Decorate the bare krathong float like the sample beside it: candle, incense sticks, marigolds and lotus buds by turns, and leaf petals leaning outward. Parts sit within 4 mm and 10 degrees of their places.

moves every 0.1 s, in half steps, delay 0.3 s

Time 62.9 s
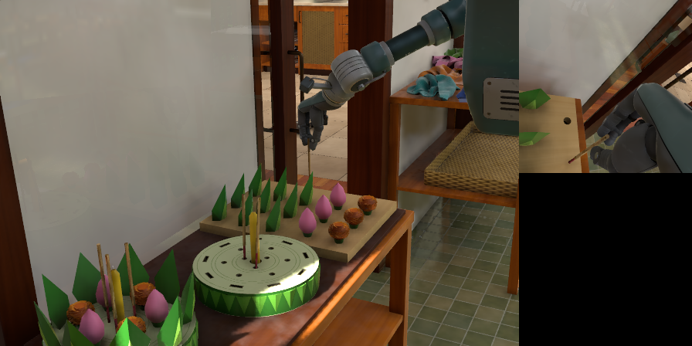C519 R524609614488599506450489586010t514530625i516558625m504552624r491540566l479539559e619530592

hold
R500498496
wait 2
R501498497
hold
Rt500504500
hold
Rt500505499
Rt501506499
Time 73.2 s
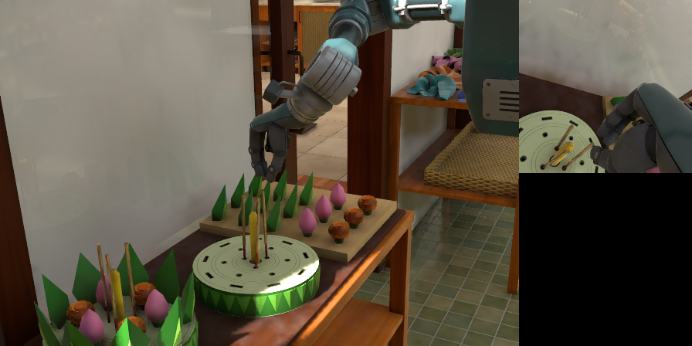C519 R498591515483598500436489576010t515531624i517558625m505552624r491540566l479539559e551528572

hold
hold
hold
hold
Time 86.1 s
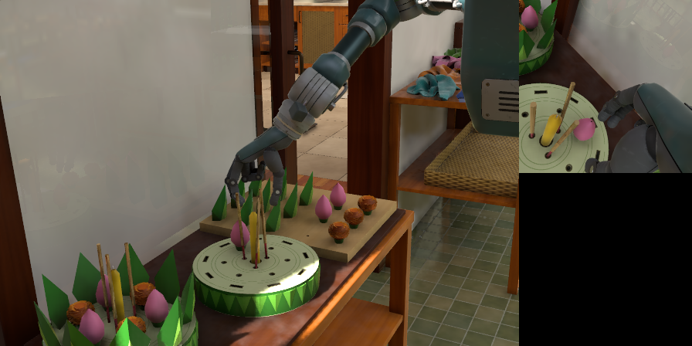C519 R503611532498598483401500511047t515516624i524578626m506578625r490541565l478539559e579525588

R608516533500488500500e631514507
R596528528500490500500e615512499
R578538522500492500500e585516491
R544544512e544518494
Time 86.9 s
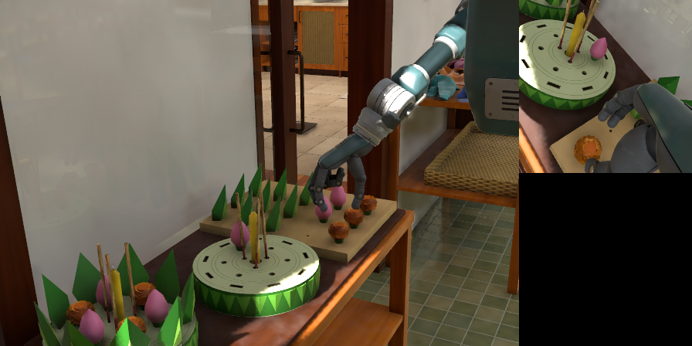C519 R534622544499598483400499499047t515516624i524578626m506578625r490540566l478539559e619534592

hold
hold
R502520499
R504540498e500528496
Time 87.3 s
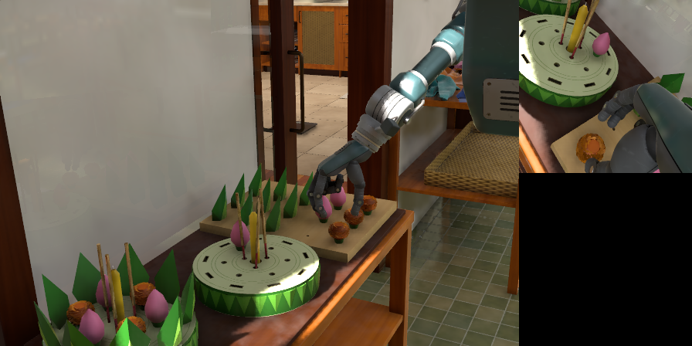C519 R534623543500598483400499499047t515516624i524578626m506578625r490540566l478539559e618535592

R503548496e499536494
R501540497e500528496
R501522497e500518496
Re504506498
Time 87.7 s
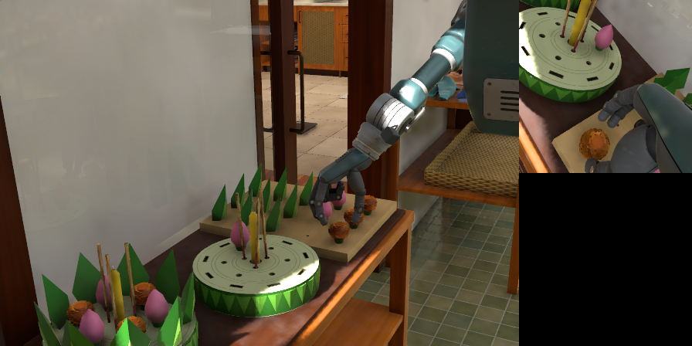C519 R534630544500598483400500500047t515516624i524578626m506578625r490540566l478539559e618539591

R501500497
hold
Rt500503500i500497500m500497500
Rt500505500i500495500m500495500
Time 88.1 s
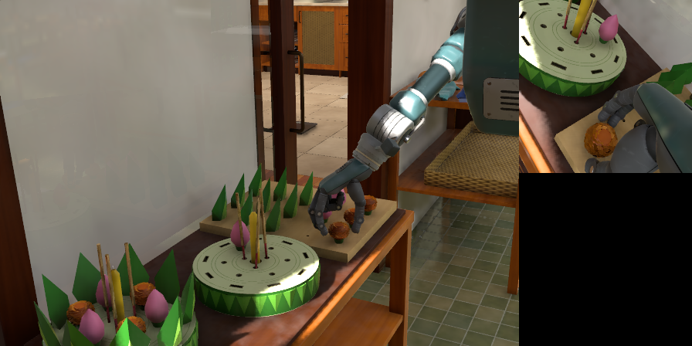C519 R534633543500598483400499500047t515516624i524578626m506578625r490540566l478539559e618542591

Ri500495500m500495500
Rt500504500i500495500m500495500
Rt500504500i500495500m500495500
Rt500504500i500494500m500495500
Rt500504500i500494500m500495500
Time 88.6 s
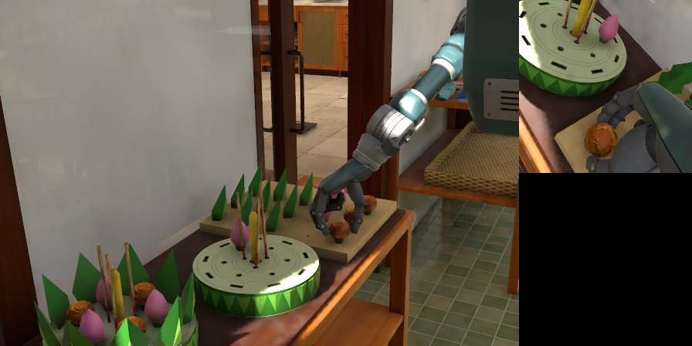C519 R534633543500598483400499500038t515520624i524573626m506573625r490540566l478539559e618542591

Rt500502499i500499499m500499499
R501496497t500504499i500499499m500499499r500500498l501500499
R501474497r500500497l500500498
R496450497t500506500i500497500m500497500l500500497
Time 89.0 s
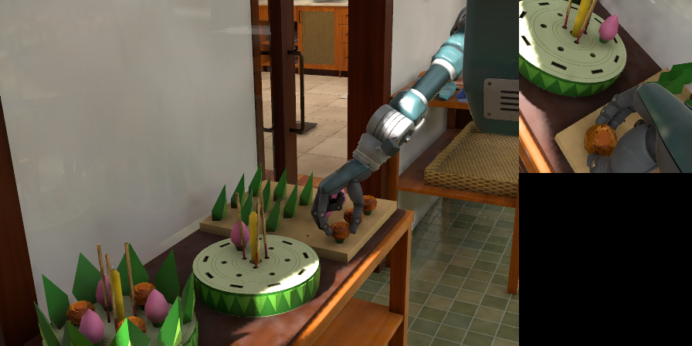C519 R534633543499598483400499500032t515522625i524568626m506569626r490540566l478539559e618542591

R478430486500506500500t500505500r500500497
R455422473500518500500
R423432458502534499500
R403446448502550499500t501505499i499497499r500501499l500501499
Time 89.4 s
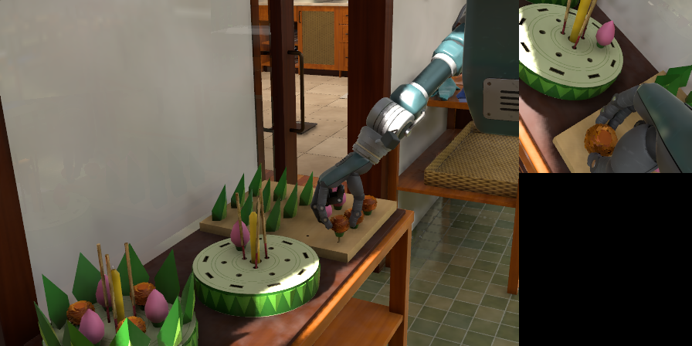C519 R532624543499598482400499501031t515523625i524568626m506569626r490540563l478539556e619538591

R397458446500566500500e364546483
R408464450500580500500e352546466
R420478455501582502500e356552448
R434498461503572501500
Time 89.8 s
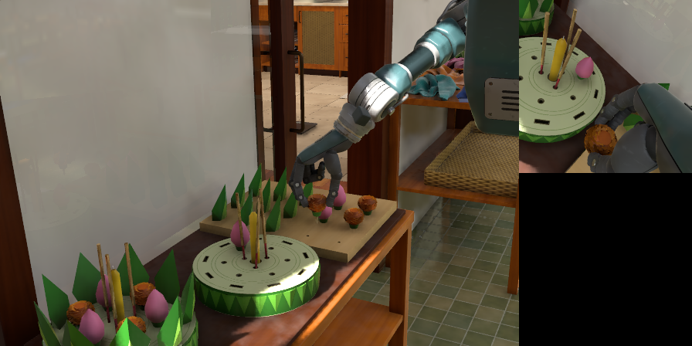C519 R516613535495599483404500529030t515523625i524568625m506568626r490541561l478540555e598544590

R463522476502544499500
R489538492502518499500
R503530501
hold
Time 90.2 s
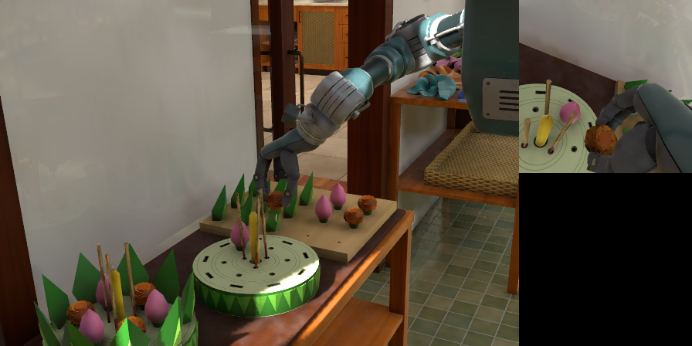C519 R500610526487598488432500574029t516524624i524567625m506568626r490541561l478540555e573554580

hold
hold
hold
R501512497
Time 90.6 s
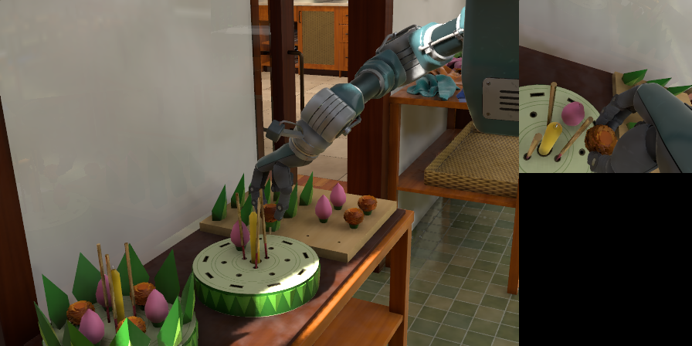C519 R500615527487599489435500576029t516524624i524567625m506568626r490541561l478540555e573556579

R499526498
R498532496
R500530496
R501528497
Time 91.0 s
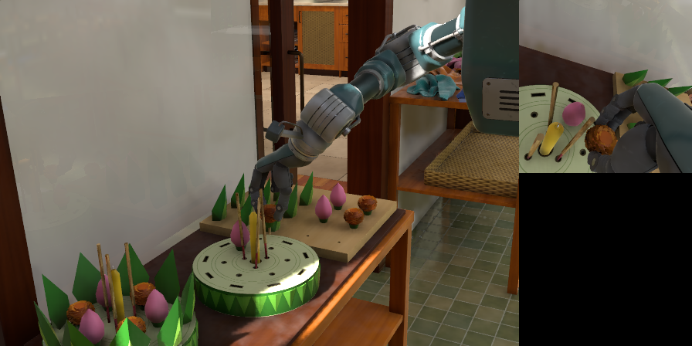C519 R500617527487599489435500576029t516524624i524567625m506568626r490541561l478540555e573557578

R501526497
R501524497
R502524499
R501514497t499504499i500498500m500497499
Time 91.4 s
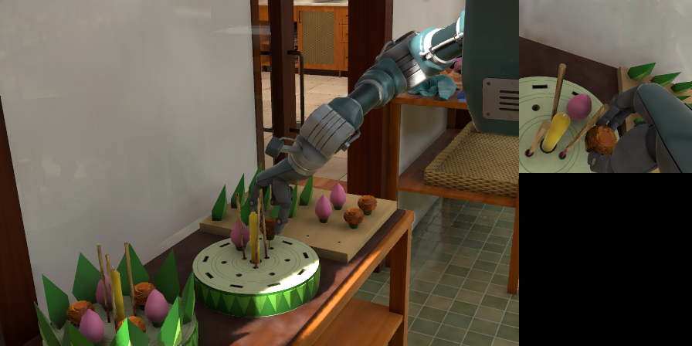C519 R499623526487599489435500576028t516524624i524567625m506568626r490541561l478540555e573560577

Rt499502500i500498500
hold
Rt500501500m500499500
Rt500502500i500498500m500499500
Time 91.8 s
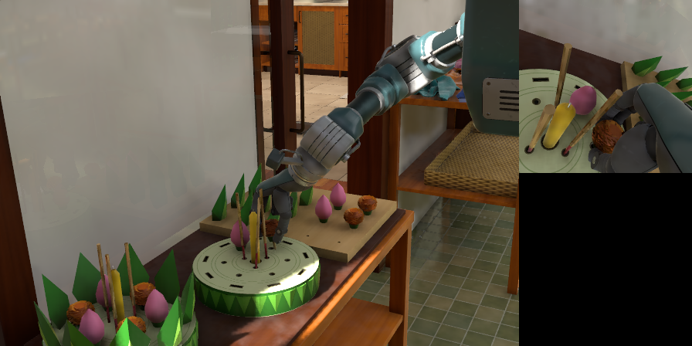C519 R499627526487599489435500576023t515527624i523565625m506566625r490541561l478540555e573561576

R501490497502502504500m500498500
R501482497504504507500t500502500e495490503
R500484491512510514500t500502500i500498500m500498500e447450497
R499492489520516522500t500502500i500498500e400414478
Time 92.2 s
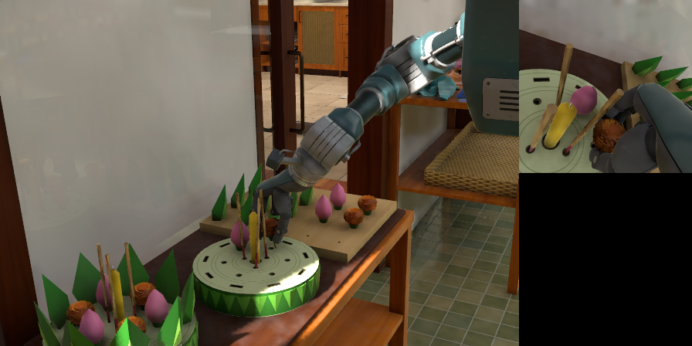C519 R499627526487599489435500576022t515528624i524564625m506564625r490541561l478540555e573561576

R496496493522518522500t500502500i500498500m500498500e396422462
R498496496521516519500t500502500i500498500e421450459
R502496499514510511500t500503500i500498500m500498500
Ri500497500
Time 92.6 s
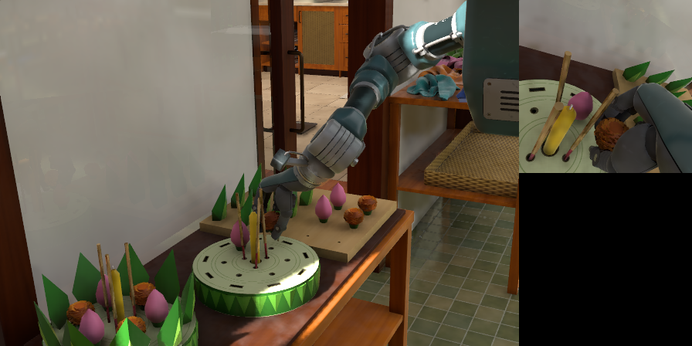C519 R499624525472596502444482581017t515530624i524562625m506562625r490541561l478540555e558548572

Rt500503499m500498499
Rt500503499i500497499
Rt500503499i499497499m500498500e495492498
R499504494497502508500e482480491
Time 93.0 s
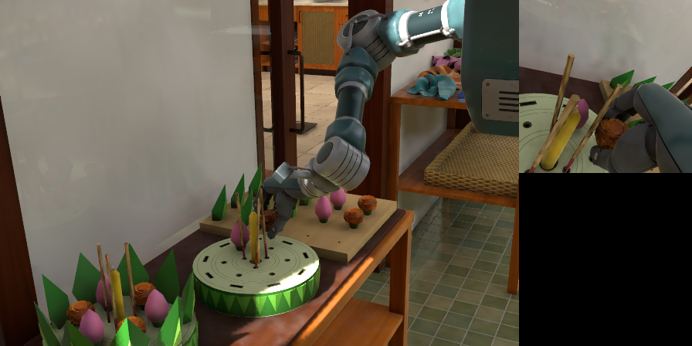C519 R499623526468594510449474582014t515531624i524561626m506560625r490541561l478540555e552546569

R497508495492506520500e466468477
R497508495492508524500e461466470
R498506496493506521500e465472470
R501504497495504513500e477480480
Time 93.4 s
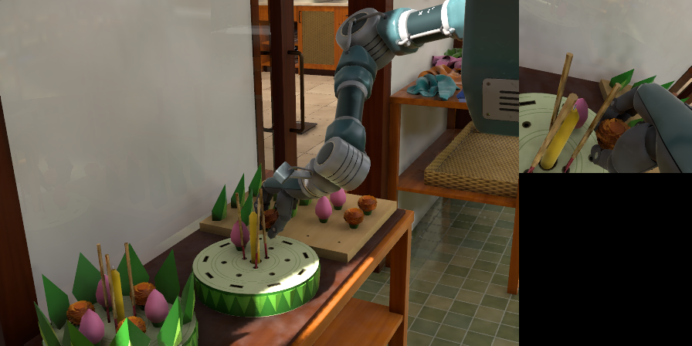C519 R498624526464593508451474583012t515532624i523560625m506559625r490541561l478540555e549542566

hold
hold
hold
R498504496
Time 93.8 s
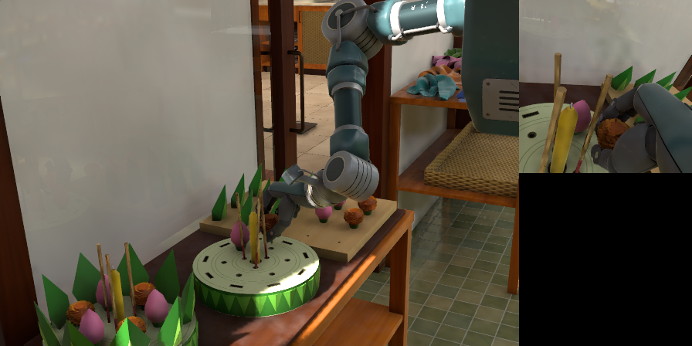C519 R497625525452588505458472586012t515532624i523559625m506559625r490541561l478540555e543538562

R496508497
R498512496
R501512497e493502490
R501512497
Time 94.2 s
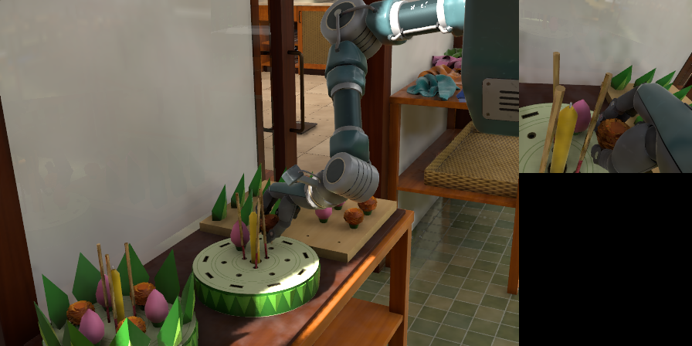C519 R497626525453588505458472586012t515532624i523559625m506559625r490541561l478540555e543539561

R499510498
R501508497t501502500
hold
hold
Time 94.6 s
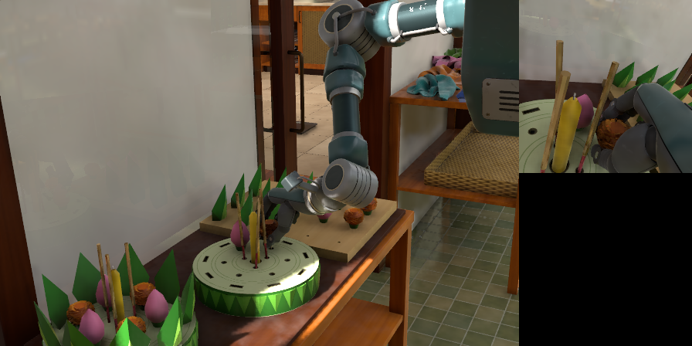C519 R497629525453588506458472586012t515532624i523559625m506559625r490541561l478540555e542540560

Ri500498500m500499500
Rt500503500
R501504497
R501506497
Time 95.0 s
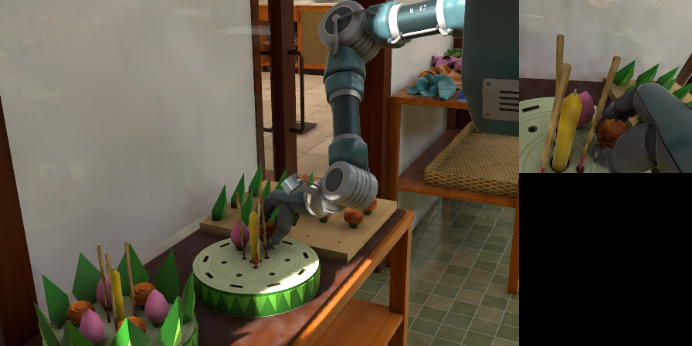C519 R497629525453588506458472586011t515533624i523559625m506559625r490541561l478540555e542540560

R501506497
hold
hold
hold
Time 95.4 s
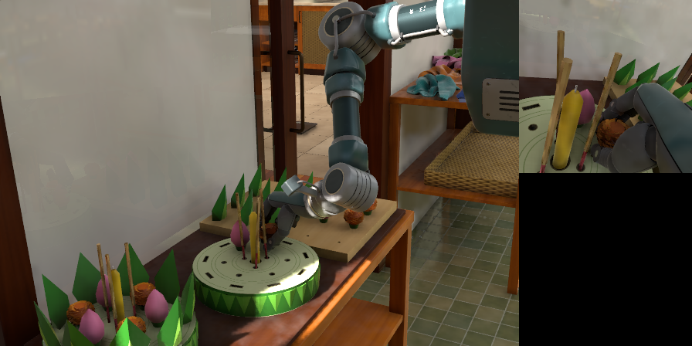C519 R497630525453588505458472586011t515533624i523559625m506558625r490541561l478540555e542541560

hold
hold
hold
Rm500499499
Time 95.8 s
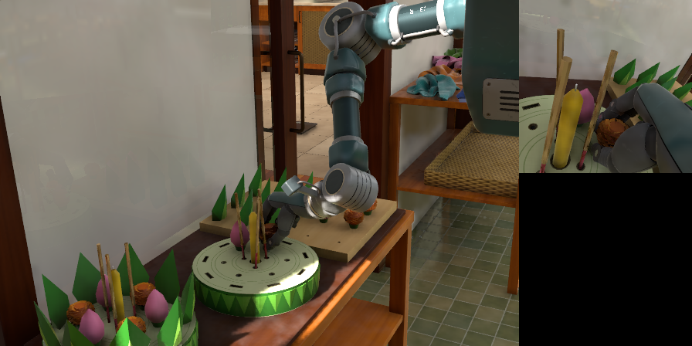C519 R497630525453588505458472586010t516534624i523559625m506558625r490541561l478540555e542541560

Rt500501500i500499500m500499500
Rt500499500i500501500m500501500
Rt500498500i500501500m500502500
Rt500497500i500502500m500503500
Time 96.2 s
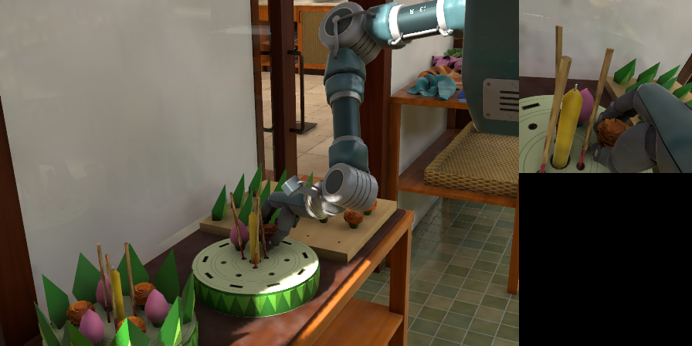C519 R497630525453588505458472586010t516534624i524559626m506558625r490541561l478540555e542541560

Rt499496500i500502500m500503500
Rt499493500i500506499m500506500r500500501
R501500497t499485501i500511500m500511500r500500502l500500502
Rt498479500i500513500m500513500r500499503
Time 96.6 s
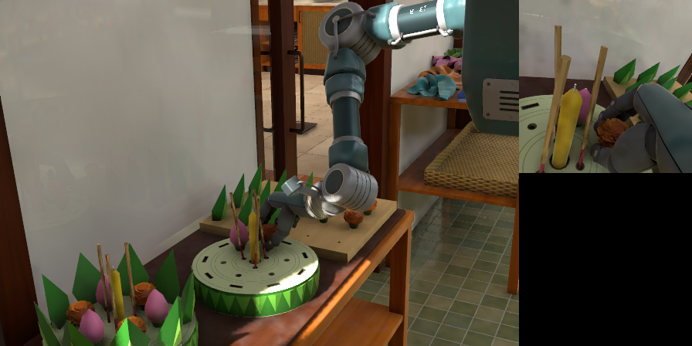C519 R497630525453588505458472586014t517533624i524562626m506561625r490541561l478540555e542541560

Rt498478500m500510500r500499503
Rt497479500l500500502
Rt497482500r500500502
Rt496483501l501499502
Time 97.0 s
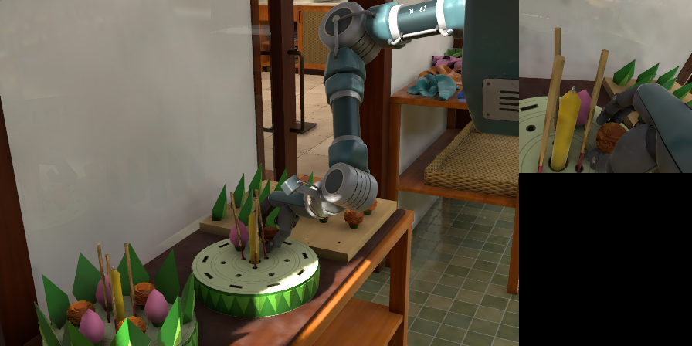C519 R497630526452588506458472586037t517522623i524575625m506574625r491540564l478540557e542541560

R504504494t496484501
R504504494
R504504494t495485501
R504502494t495486501
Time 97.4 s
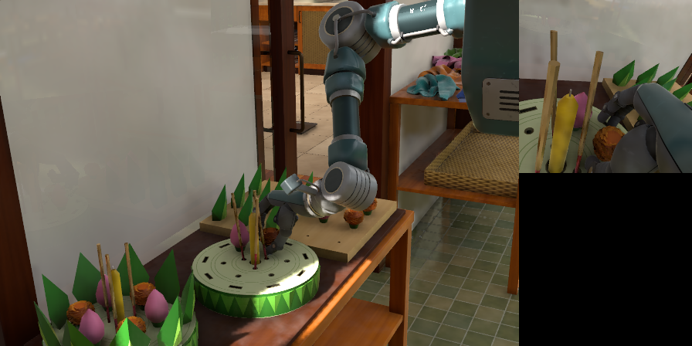C519 R497629526452588506458472586044t517517623i524576625m506576625r491540566l479540559e542540560

R504502494t494487501
R504502494
hold
R504504494t495491499
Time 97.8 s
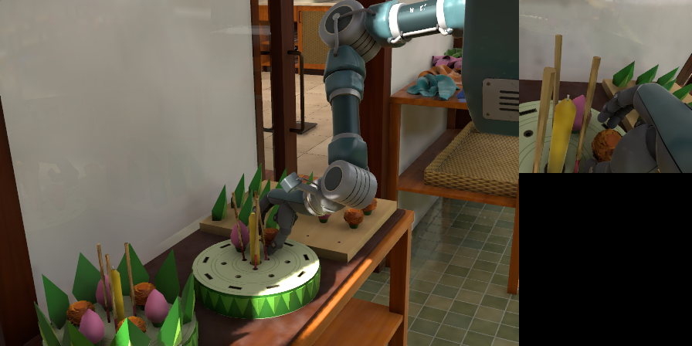C519 R496629526452588505458472586048t516513625i524576625m506576625r491540566l479539559e542540560

Rt495492499
Rt495493499
Rt495495499
hold
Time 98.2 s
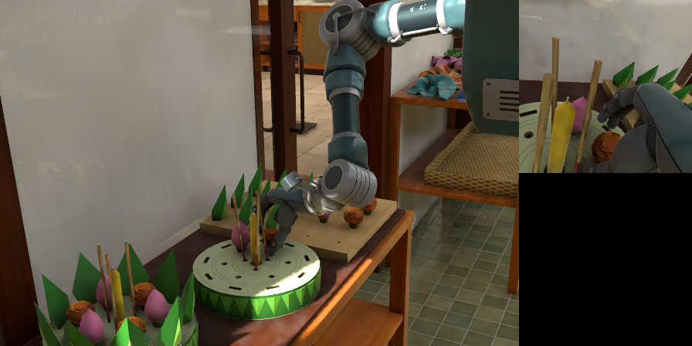C519 R496628526452588505458472586049t515512625i524576625m506576625r491540566l479539559e542540560

R503504496t496497499
Rt496498500
Rt496499500
Rt496500500
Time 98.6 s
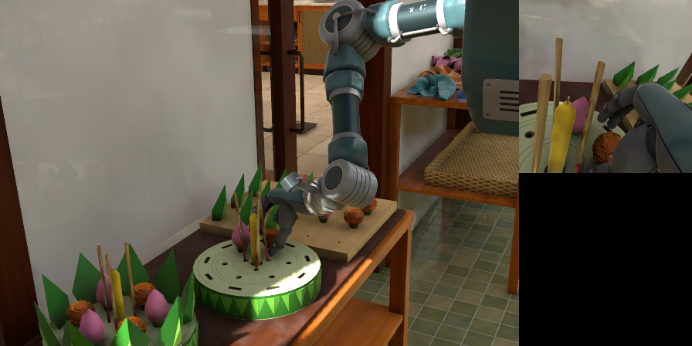C519 R497628525452588505458472586050t515511624i524576625m506576625r491540566l479539559e542540560

Rt496500500
Rt496501500
Rt496502500
Rt496502500
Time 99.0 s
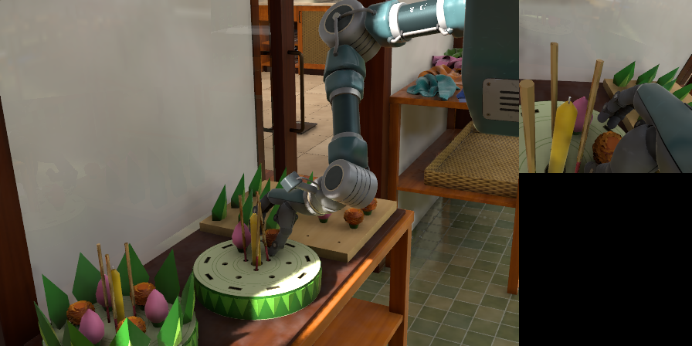C519 R497629525453588505458472586049t515512624i524576625m506576625r491540566l479539559e542540560

Rt497503500
Rt497503500
Rt497503500
Rt497504499
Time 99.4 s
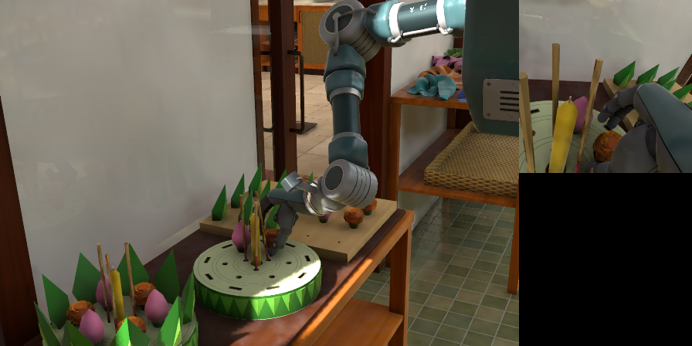C519 R497629525453588505458472586048t514513625i524576625m506576625r491540566l479539559e542540560

hold
hold
Rt497503500
hold
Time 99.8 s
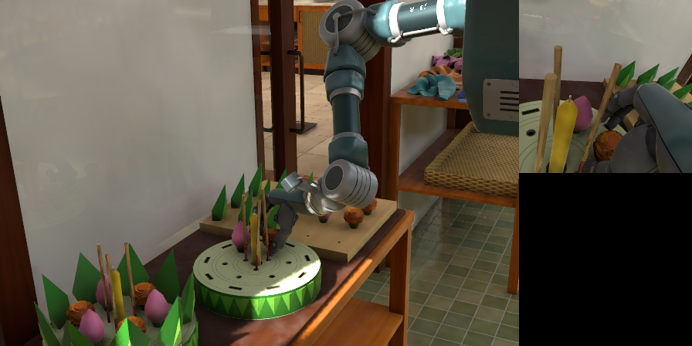C519 R497629525453588505458472586045t515516624i524576625m506576625r491540566l479539559e542540560

hold
hold
hold
hold
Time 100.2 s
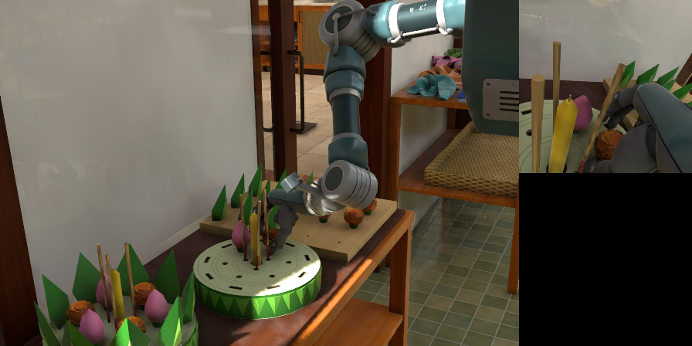C519 R497629525453588505458472586044t515517625i524576625m506576625r491540566l479539559e542540560

hold
hold
hold
hold
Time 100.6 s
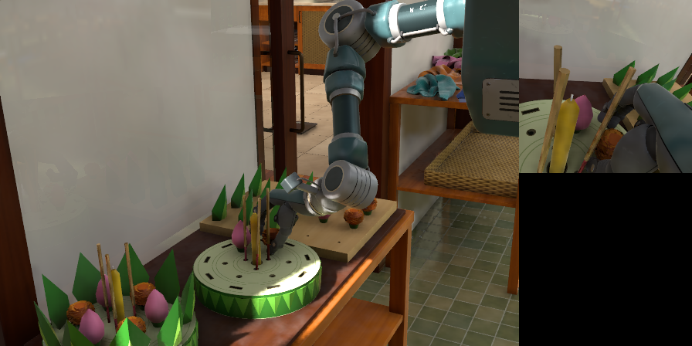C519 R497629525453588505458472586044t515517625i524576625m506576625r491540566l479539559e542540560

Rt498500499
hold
hold
Rt498500500
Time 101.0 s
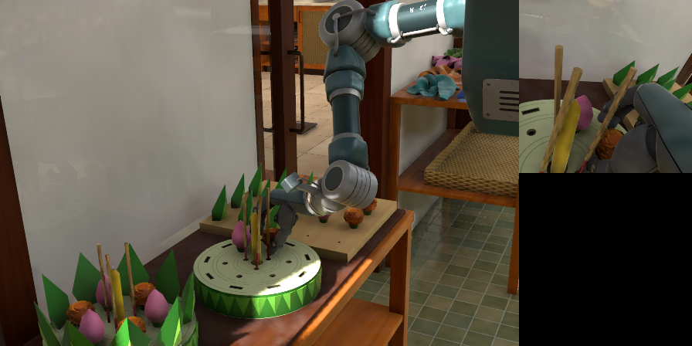C519 R497629525453588505458472586043t514518624i524576625m506576625r491540566l479539559e542540560

hold
hold
Rt499499500
hold
